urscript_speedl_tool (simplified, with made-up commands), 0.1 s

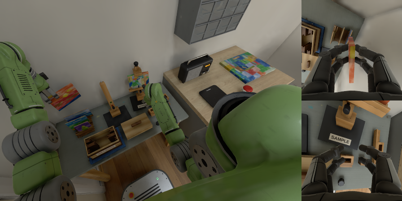R -1 685 497, -6 90 43, 79 -22 57, 36, tips 19 -26 147, 18 26 146, -18 26 147, -18 -26 147. L -500 489 378, -8 99 8, -77 -12 63, 10, tips 19 12 146, 18 -14 146, -18 -13 146, -18 13 146. Base. Camera 792, 0 81 59, 100 0 0

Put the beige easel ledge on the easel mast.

right: speedl(in_tool([0.022, 0.238, 0.108, 0.23, -0.56, 0.26]), a=5)
right: rq_move(181)
right: set_thumb([0.000, 0.000, 0.000])
right: set_index([0.000, 0.000, 0.000])
right: set_middle([0.000, 0.000, 0.000])
right: set_ring([0.000, 0.000, 0.000])
left: speedl(in_tool([0.000, 0.000, 0.000, 0.00, 0.00, 0.00]), a=5)
left: rq_move(255)
left: set_thumb([0.000, 0.000, 0.000])
left: set_index([0.000, 0.000, 0.000])
left: set_middle([0.000, 0.000, 0.000])
left: set_ring([0.000, 0.000, 0.000])
set_base([0.000, 0.000, 0.00])
